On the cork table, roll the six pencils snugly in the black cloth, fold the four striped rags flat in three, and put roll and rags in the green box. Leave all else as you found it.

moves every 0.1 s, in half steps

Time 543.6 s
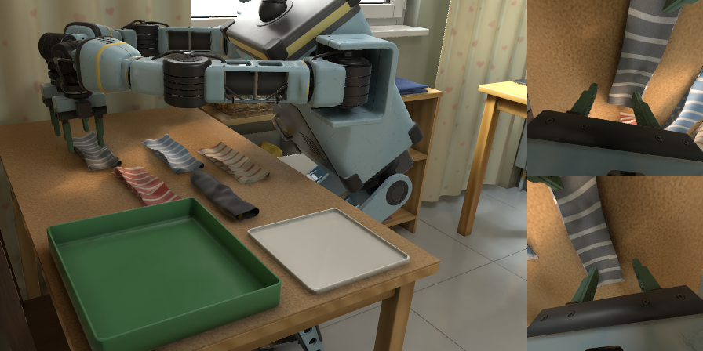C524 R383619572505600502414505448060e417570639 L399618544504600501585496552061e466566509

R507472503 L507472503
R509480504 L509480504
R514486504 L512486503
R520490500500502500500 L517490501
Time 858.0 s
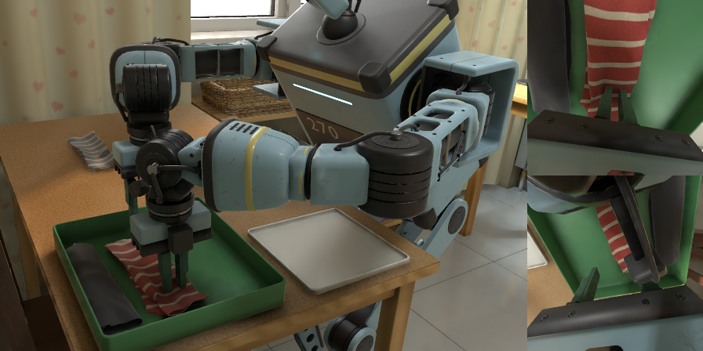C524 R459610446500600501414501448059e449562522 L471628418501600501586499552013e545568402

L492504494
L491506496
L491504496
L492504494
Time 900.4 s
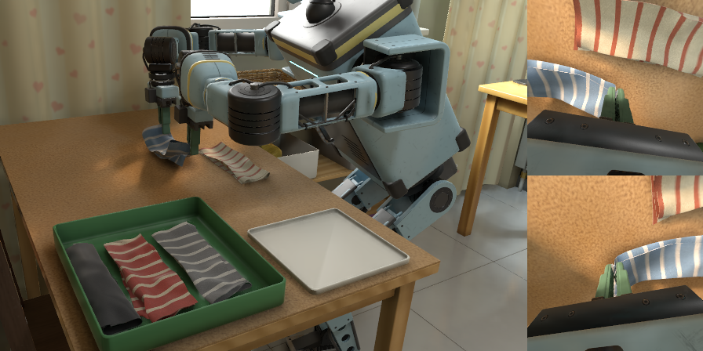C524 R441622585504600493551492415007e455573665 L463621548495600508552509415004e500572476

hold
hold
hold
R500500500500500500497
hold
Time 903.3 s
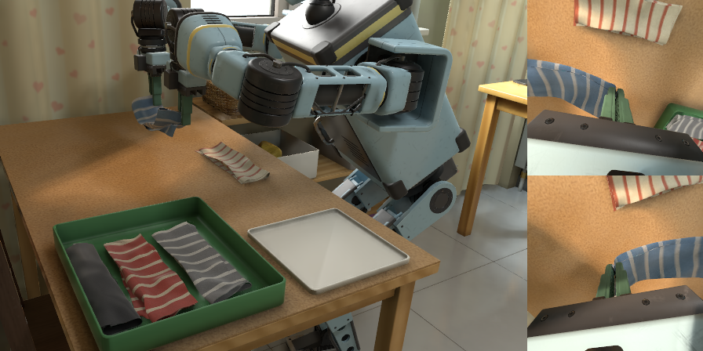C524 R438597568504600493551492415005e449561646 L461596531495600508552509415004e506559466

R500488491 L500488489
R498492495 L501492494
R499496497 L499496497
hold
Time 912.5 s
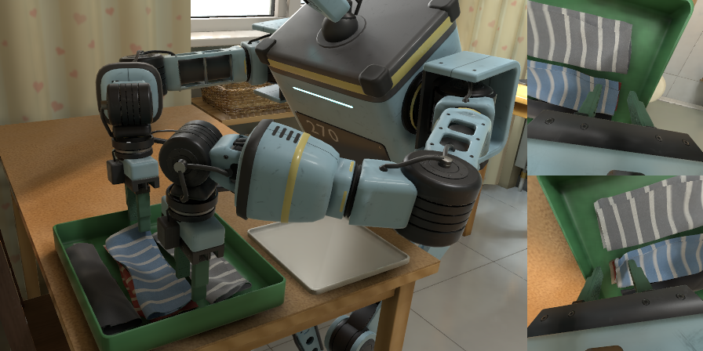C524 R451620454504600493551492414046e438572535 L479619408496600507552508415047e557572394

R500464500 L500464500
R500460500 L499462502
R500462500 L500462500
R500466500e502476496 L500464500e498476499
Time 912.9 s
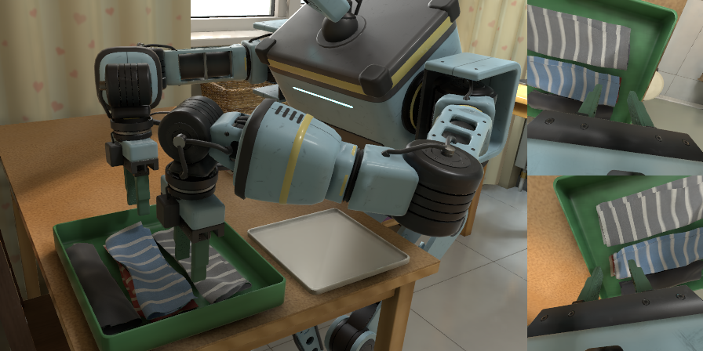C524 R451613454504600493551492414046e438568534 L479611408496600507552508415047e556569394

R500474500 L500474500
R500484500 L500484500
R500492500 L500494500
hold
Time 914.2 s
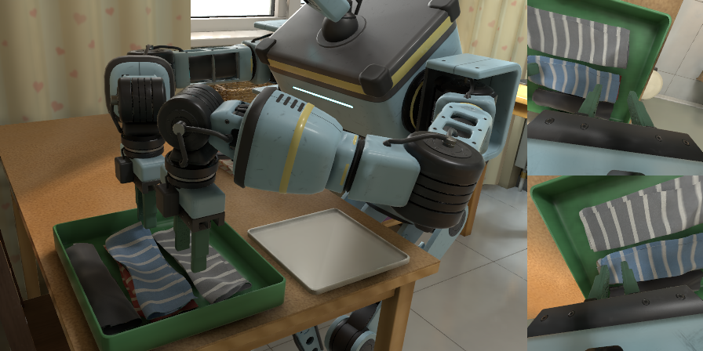C524 R456615447499600502551503414022e446566521 L479607408496600507552508415047e556566394

R507524490501500503492
R502524496501500503495
R501522498500500500500
R500524500
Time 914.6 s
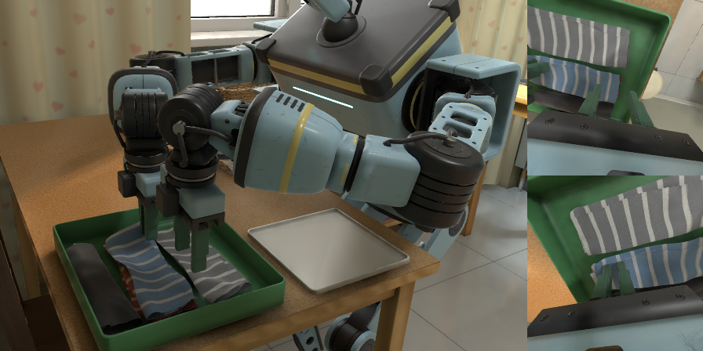C524 R457620445497600504551505414013e447569519 L479607408496600507552508415047e556566394

R500524500
R500524500
R500522500
R500514500
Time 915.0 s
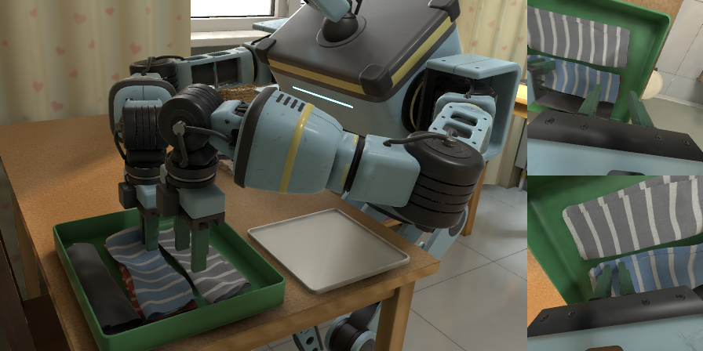C524 R457626445498600504551504414013e447572519 L479607408496600507552508415047e556566394

hold
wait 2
R500502500
R500504500
hold
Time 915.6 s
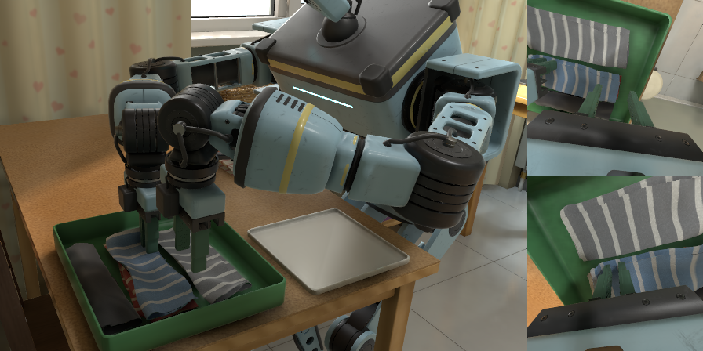C524 R457627445498600504551504414013e447572519 L479607408496600507552508415047e556566394

R500502500
R500502500
R500504500
hold
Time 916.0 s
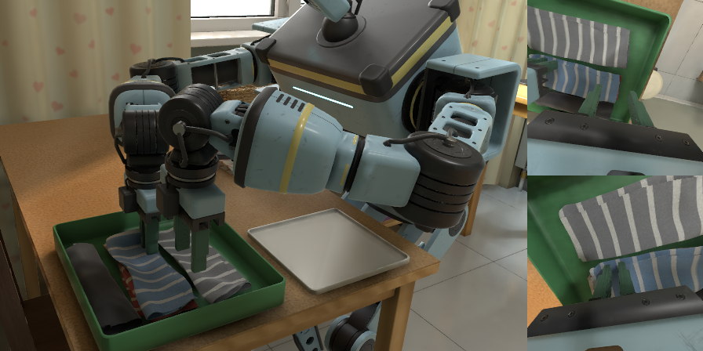C524 R457627445498600504551504414013e447573519 L479607408496600507552508415047e556566394

hold
R500502500
R499502502500500500506
R498502504
R496502505500500500506
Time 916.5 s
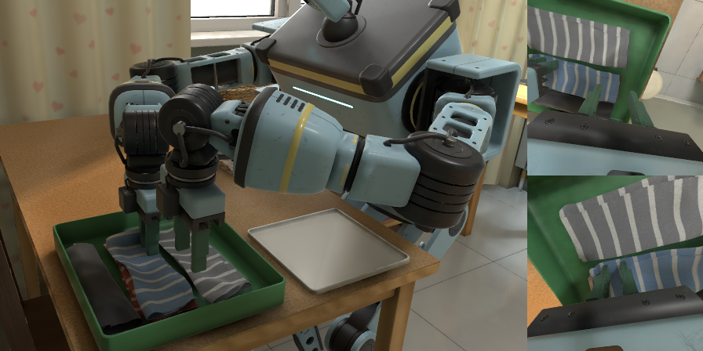C524 R457627445498600504551504414019e447573520 L479607408496600507552508415047e556566394

R495502507
R495504507500500500506
R497504507
R497502507502500501506
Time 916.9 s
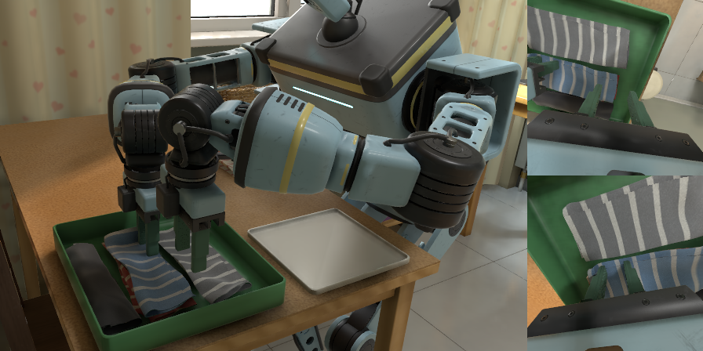C524 R456628446498600503551504414031e446573521 L479607408496600507552508415047e556566394

R495502507
R495504507500500500507
R495504507
R495504507501500498507
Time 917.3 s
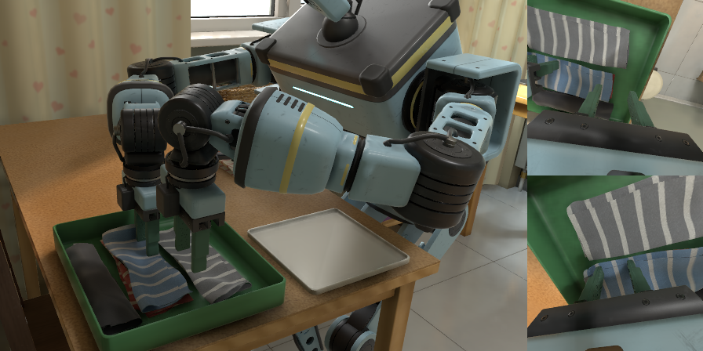C524 R455628447497600503551504414042e445573522 L479607408496600507552508415047e556566394

R497504507
R497504507502500501506
R495504507
R495504507
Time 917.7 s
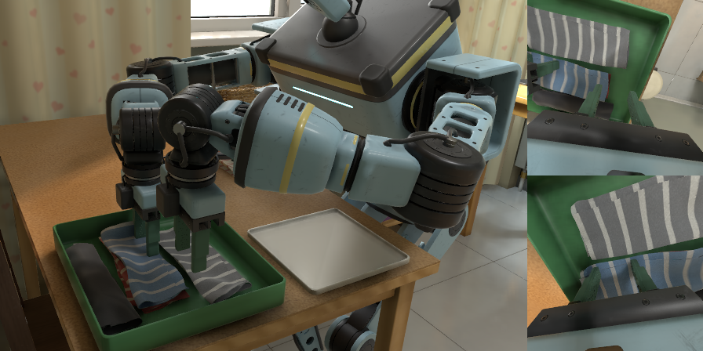C524 R455628449498600504552504414054e445573523 L479607408496600507552508415047e556566394

hold
R498504504
hold
hold
hold
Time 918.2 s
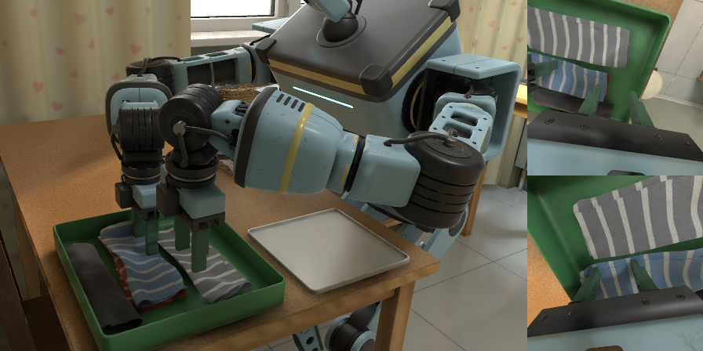C524 R454628449498600504552504414054e444573524 L479607408496600507552508415047e556566394

L488510508498500499492
L475522517496500498500
L469528521495500498500
L472526518496500498492
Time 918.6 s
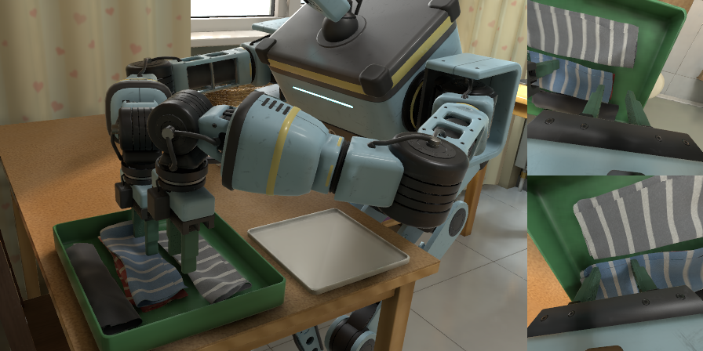C524 R454628449498600504551504414054e444573524 L475611411497600505552506415039e551567397

L478524516496500498500
L483524514496500498492
L487524510
L491526507498500499492
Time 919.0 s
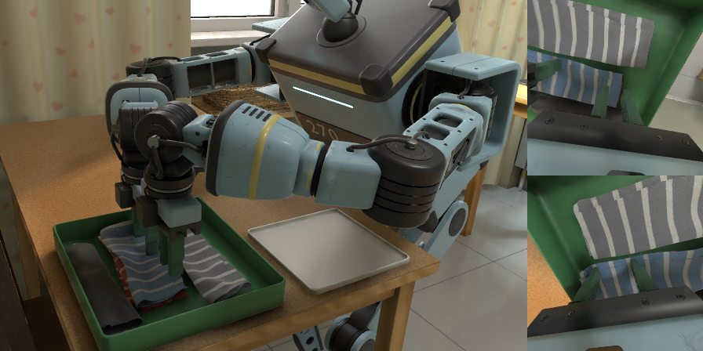C524 R454628449498600504552504414054e444573524 L471615414498600503552503414023e547569399

L495526502
L497524501
L500522500
R499502502 L500524500
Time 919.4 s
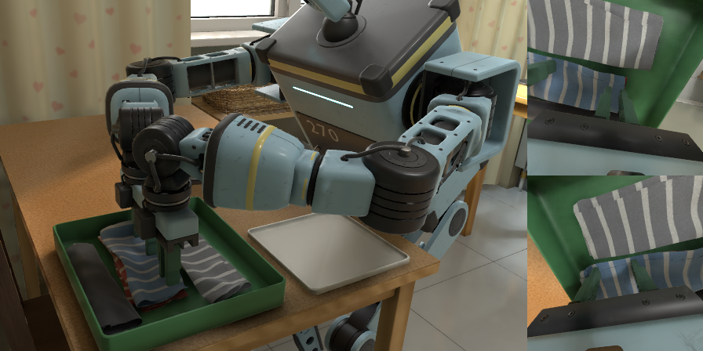C524 R454628449498600504552504414054e444573524 L470621414499600502552502415015e546572400

L500524500
L500522500
R500502500 L500514500
L500506500500500500497
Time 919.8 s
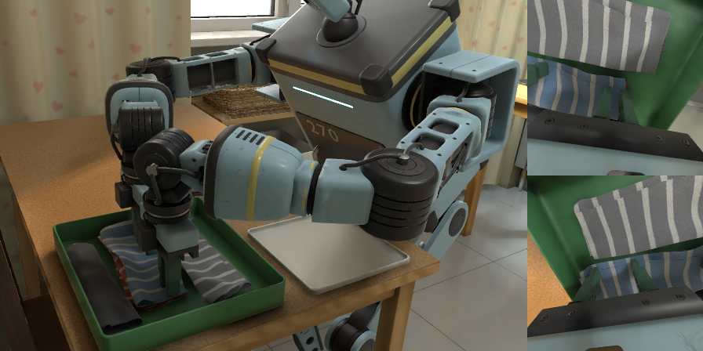C524 R454628449498600504551505414054e444573524 L470626414499600502552503414015e546574400

L500500500500500500508
hold
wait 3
L500502500
L500506500
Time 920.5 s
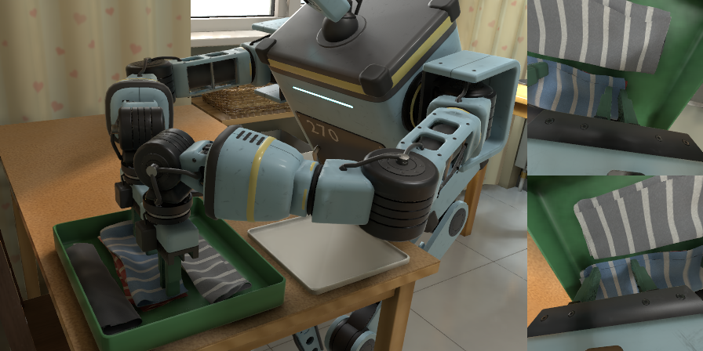C524 R454627449498600504551505414054e444573524 L470626414499600502552503414013e547574400

L500510500
L500510500
L500510500
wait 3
L500508500
hold
L501508498
L502508496
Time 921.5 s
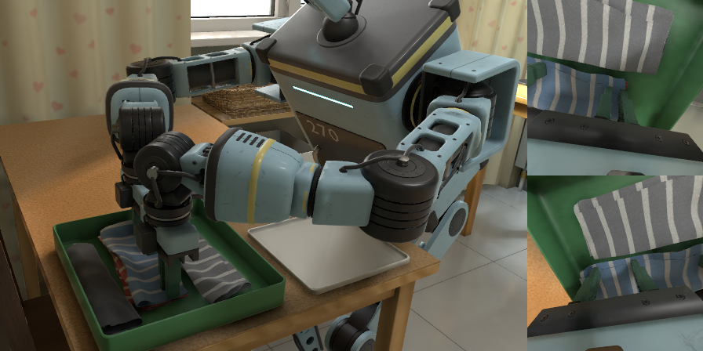C524 R454627449498600504551505414054e444573524 L470627414498600502552503414013e547575400

L505508493
L507508490
L507508488
L508508486
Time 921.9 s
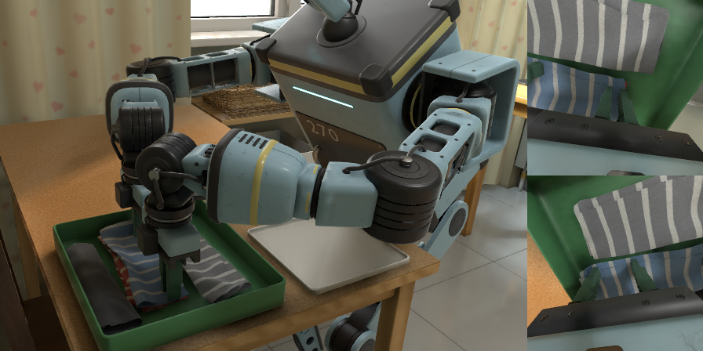C524 R454627449498600504551504414054e444573524 L471627413498600502552503414013e548575399

L508510486
L508508486
L509508484
R497502501 L509510484
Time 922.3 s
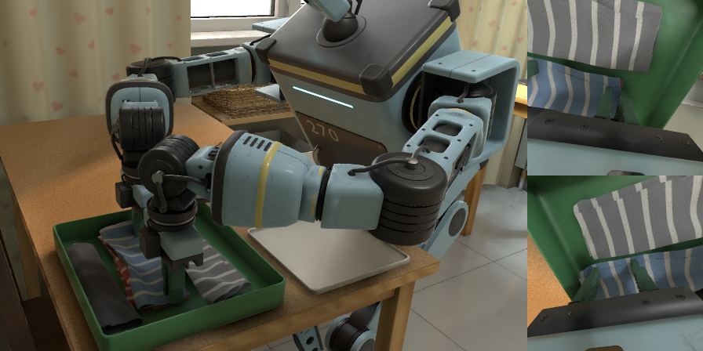C524 R455627449498600504552504414054e444573524 L472627411498600503551503414013e549575398

L509510484
L509508484
L508508486
hold
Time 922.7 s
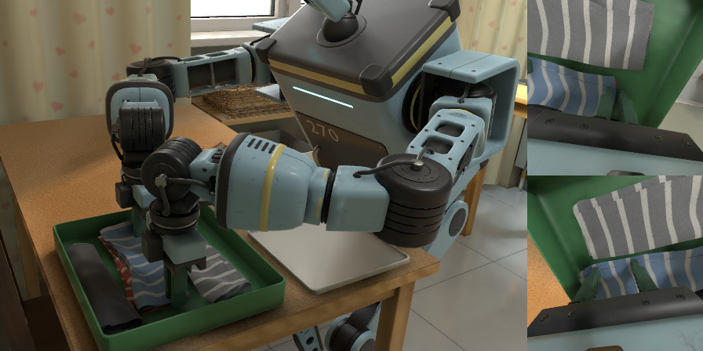C524 R455627449498600504552504414054e444573524 L473627409498600503552504414013e550575398

hold
hold
R497498501
R497492501
R497488501
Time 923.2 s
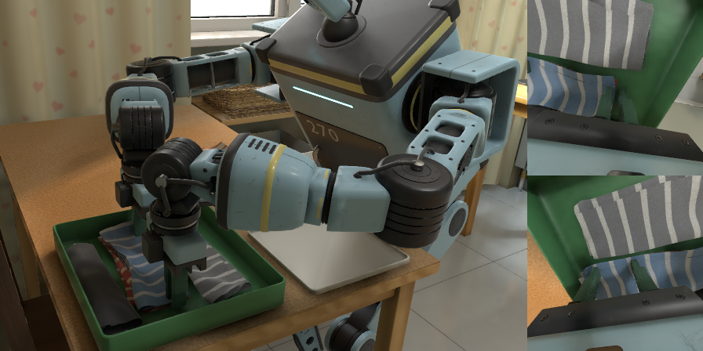C524 R455627449498600504552505414054e444573524 L473627409498600503552503414013e551575398

R497484501500500500497
R499480502498500499500
R499476502
R496474505498500499500
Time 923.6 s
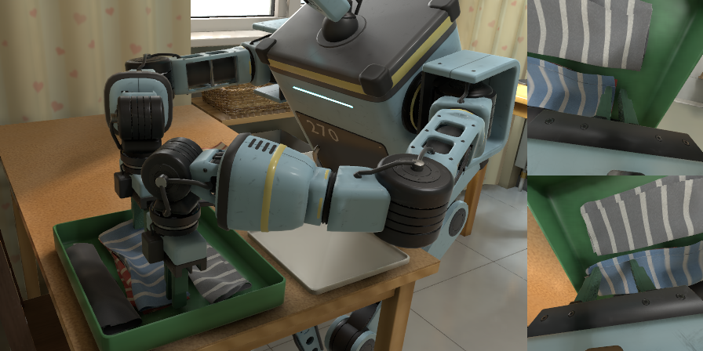C524 R454623450498600503552504414051e444571525 L473627409498600502552503414013e551575398

R494470508497500497496
R493466512493500495500
R490462513493500497494
R489460515493500497500
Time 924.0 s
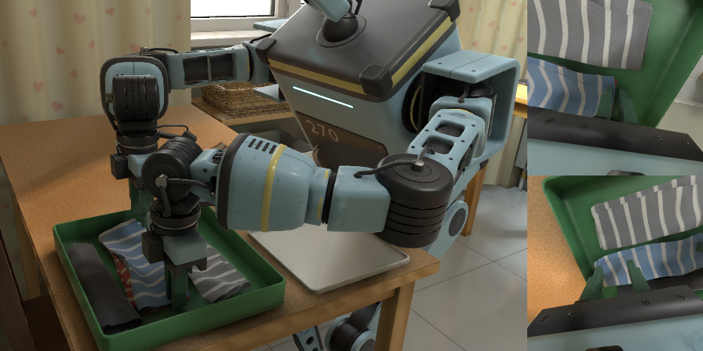C524 R453616452500600500552500414042e441569529 L474627409498600502552503414013e551575398

R489460515493500495500
R493476510495500496500
R498492504
hold
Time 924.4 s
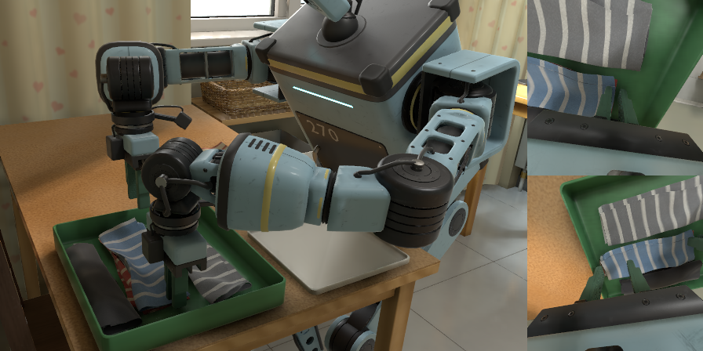C524 R451610455503600495552495414041e439567533 L474627409498600502552503414013e551575398

hold
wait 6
L502506496
L503506493
L506506492
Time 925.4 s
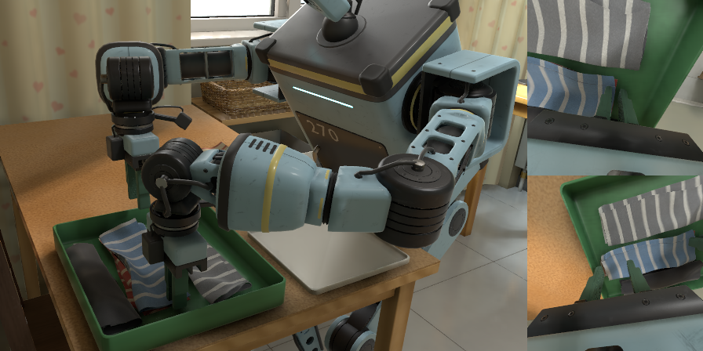C524 R451610454503600495551495414041e439567533 L474627408498600502552503414013e551575397

L507506490
L507506488
L507504488
L507506488
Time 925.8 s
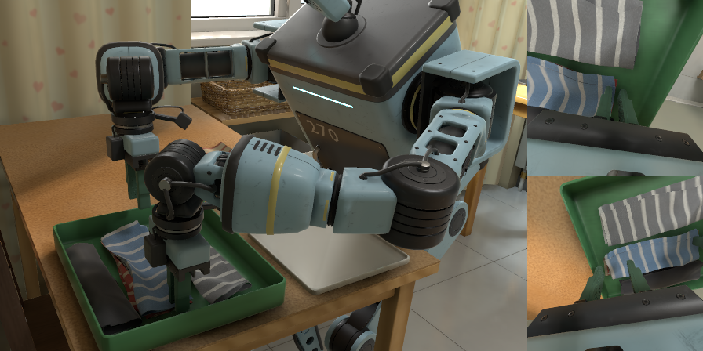C524 R451610454503600495551495414041e439567533 L475627406498600502552503414013e552575397

L507506488
L507504488
L507506490
L505506493
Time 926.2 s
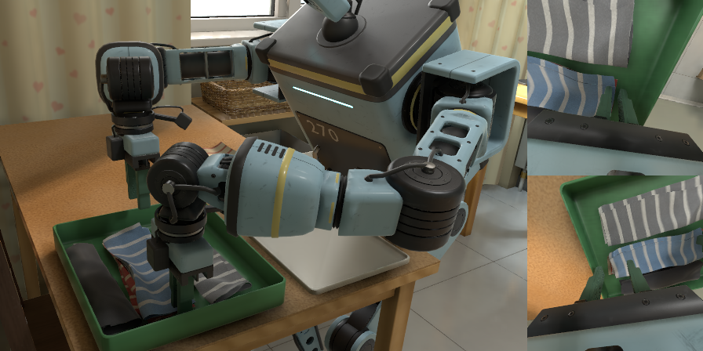C524 R451610454503600495551495414041e439567533 L476627404498600502552503414013e554575396

hold
hold
L501504498
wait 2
L500496500
L501492498
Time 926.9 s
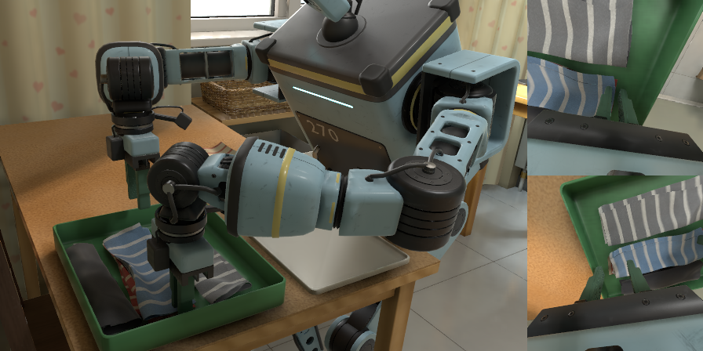C524 R451610454503600496551495414041e439567533 L476626404498600502552503414013e554575396

L501486498
L502480501500500500505
L503474503
L504470506502500501515
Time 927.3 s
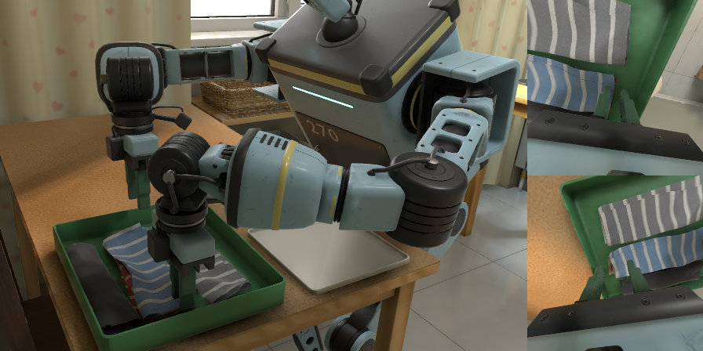C524 R451610454503600496551495414041e439567533 L477622404498600502552503414018e554573396

L505462509
L509458510502500501510
L508458512502500501500
L508462512502500501504
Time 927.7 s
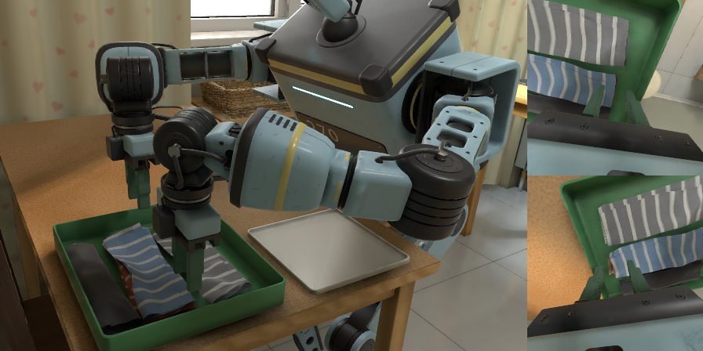C524 R451610454503600496551495414041e439567533 L478614406498600503552504415038e555570395

L506470511
L506480507
hold
L500498500
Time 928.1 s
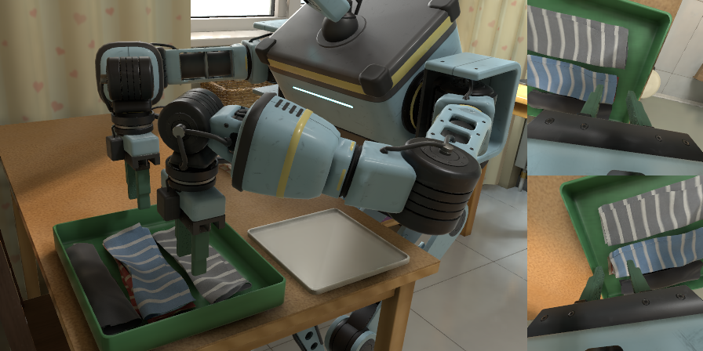C524 R451610454503600496551495414041e439567533 L479609408497600504552505415042e556568394

L500500500
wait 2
L500500500502500501500 B497498498
B489493491
B477487481
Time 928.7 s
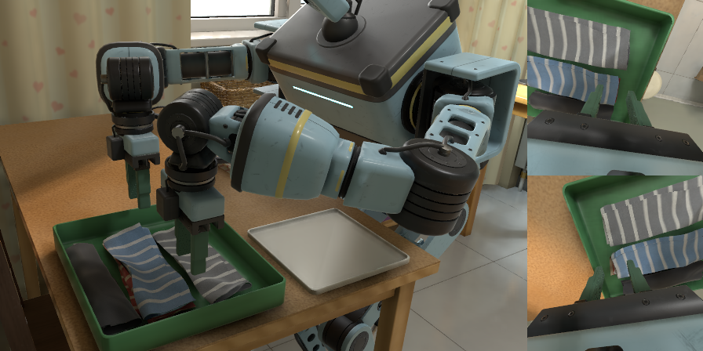C524 R451610457503600496551495414041e440567536 L479610410497600505551506414042e555568397

B464481471
B455476463
B449472459
B447471457
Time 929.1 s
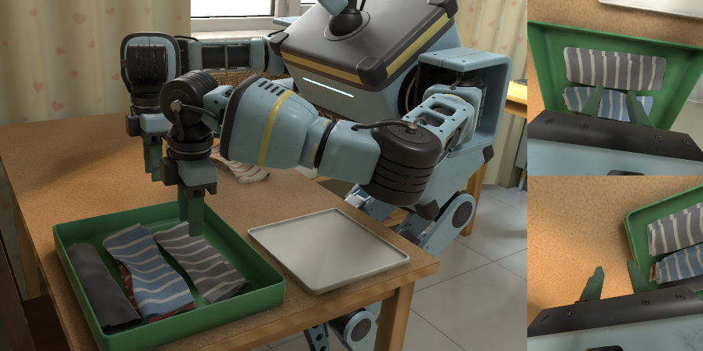C524 R453610489502600495541495409041e449567568 L475609440498600505542506409042e550568418

B448472458
B452475461
B459478467
B469483474
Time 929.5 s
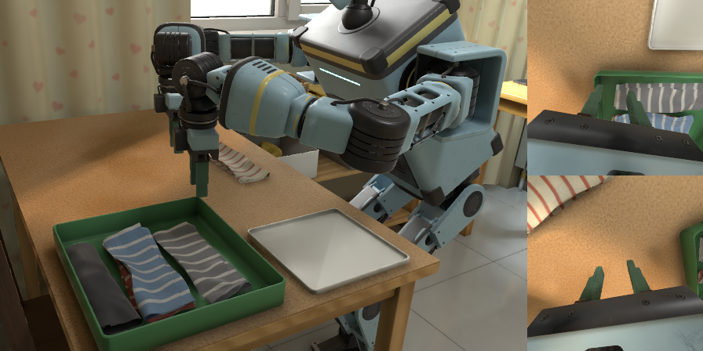C524 R458610522502600495532495405041e465567604 L475609470498600505532505405042e546568442

B481490484
hold
hold
hold
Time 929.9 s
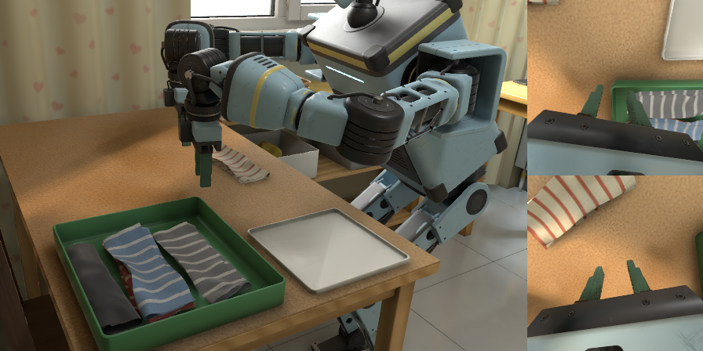C524 R461610533501600495528495404041e469567612 L476609481498600505528506404042e546568448

hold
hold
R500498500
hold
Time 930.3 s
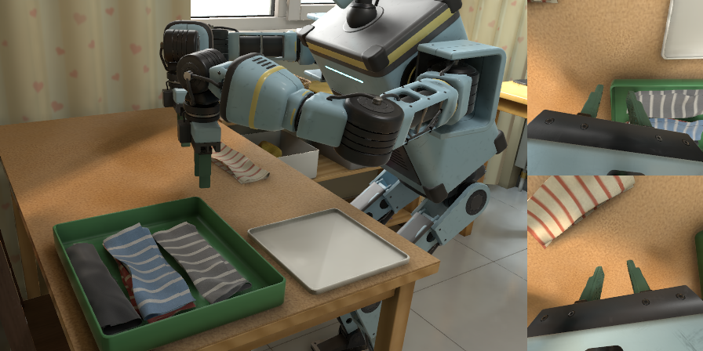C524 R461610533501600495528495404041e469567611 L476609481498600505528506404042e546568448

hold
hold
R505500509500498500500 L507500509500498500500
R507502518 L513502521
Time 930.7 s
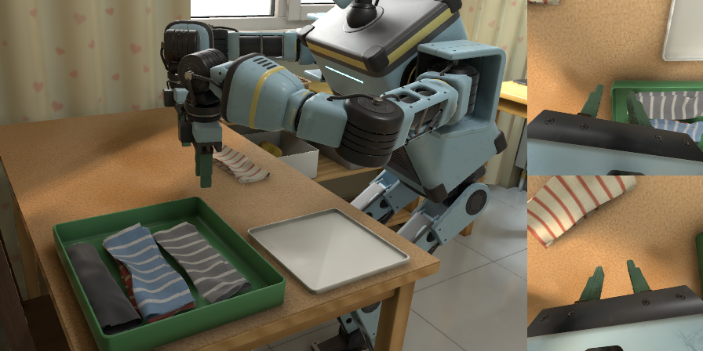C524 R461610534501600495529495404041e469567612 L477609482498600505529506404042e546569448

R511504531500496500500 L520502535500496500500
R515504541500494500500 L526502544500494500500
R519504552500492500500 L532504556500492500500
R522504560500490500500 L538504567500490500500
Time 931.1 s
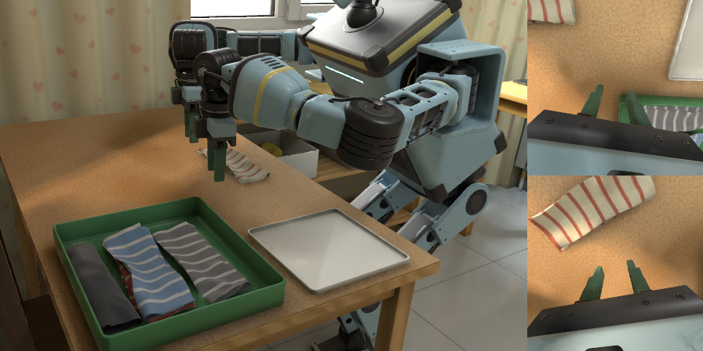C524 R465611543501600495533495406041e468569621 L483610493498600505533506406042e547570447

R525504563500490500500 L540504572500490500500
R525506563500490500500 L541504570500490500500
R525506563501490498500 L541506570501490498500e485502513
R524506565501490498500 L541506570501490498500e482498516
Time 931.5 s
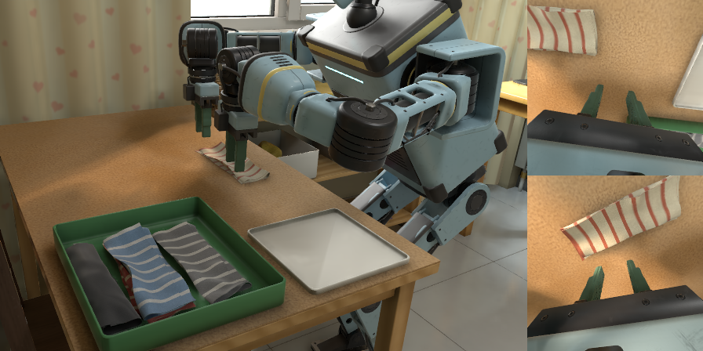C524 R470612557502600495540494409041e468570635 L492611508498600505541506409042e544571449

R524504565500490500500 L541504570500492500500
R525506563502490501500e511496559 L541504570500492500500
R525506563502490501500 L541504570500490500500
R523504562500490500500 L539506570500490500500
